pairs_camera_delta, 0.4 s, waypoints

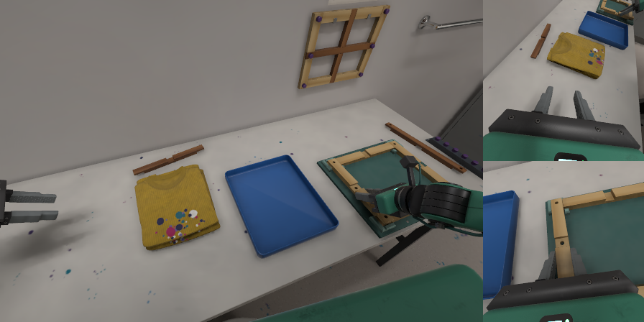R 366 98 648, -24 5 97, 94 -26 24, 29. L -435 104 495, 61 17 78, 57 59 -57, 43. Base. Camera 572, 0 -69 -72

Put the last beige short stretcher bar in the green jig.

R: position x=+0 y=+4 z=+6 rotation rx=+0.9 ry=-0.3 rz=+0.3 grip=-28 | L: position x=+0 y=+0 z=+0 | base forward=+0 left=+0 turn_left=+0.0
